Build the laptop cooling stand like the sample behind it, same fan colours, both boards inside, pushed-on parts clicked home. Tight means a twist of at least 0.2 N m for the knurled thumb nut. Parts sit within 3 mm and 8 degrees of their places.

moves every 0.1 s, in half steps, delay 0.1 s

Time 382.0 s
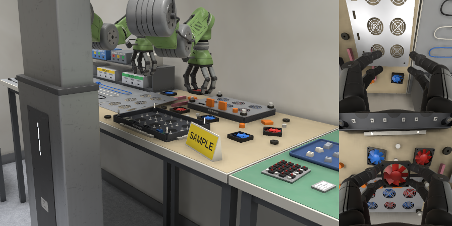C515 R527570593500600500433500574053t518466646i518535646m482535646r482466646e501521521 L469564658501600500433500574054t518535647i518465647m482465646r482535646e437522591

hold
R488506488
R466510467
R441514445
R426518430
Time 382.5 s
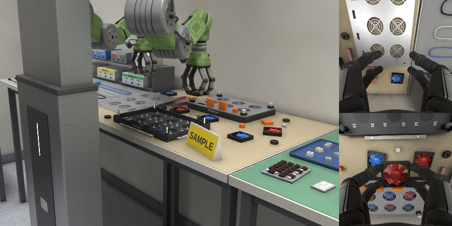C515 R523572589500600500433500574053t518466646i518535646m482535646r482466646e498522514 L470565659500600500433501575054t518535647i518465647m482465646r482535646e437522591

R419522424
R423524427
R438532442
R456538458
R474542476
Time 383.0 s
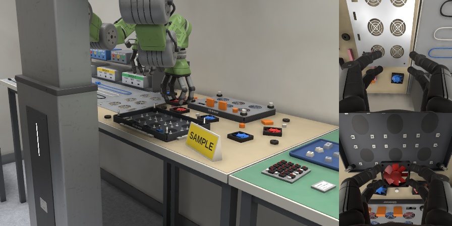C515 R504579572501600500433500574053t518466646i518535646m482535646r482466646e492525495 L469564658501600500433500575054t518535647i518465647m482465646r482535646e437522591

R489538490
R496524495
hold
R499500498
hold
